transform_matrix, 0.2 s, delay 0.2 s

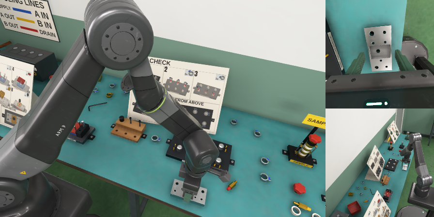R 318 -417 40, 0 0 -100, -100 -6 0, 71. Base. Camera -40 -415 716, 70 23 -68, 36 -93 5
matrix: 0.059 -0.998 0.003 0.318 -0.998 -0.059 0.001 -0.417 -0.001 -0.003 -1.000 0.040; gripper: 0.071
base: 0.000 0.000 0.000

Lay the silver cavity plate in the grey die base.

matrix: 0.068 -0.998 0.002 0.317 -0.998 -0.068 0.002 -0.418 -0.002 -0.002 -1.000 0.033
